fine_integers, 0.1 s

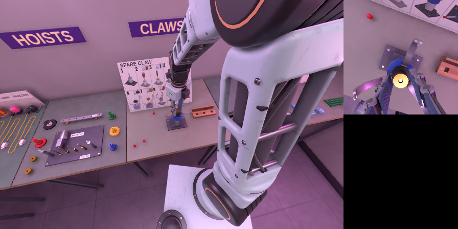R 382 157 995, 0 0 -100, 80 -60 1, 37. Camera -9 143 1520, 56 6 -83, 11 -99 0
38153,15724,99474,28070,14001,43,3655

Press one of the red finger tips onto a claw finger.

38155,15724,99428,28068,14004,37,3658
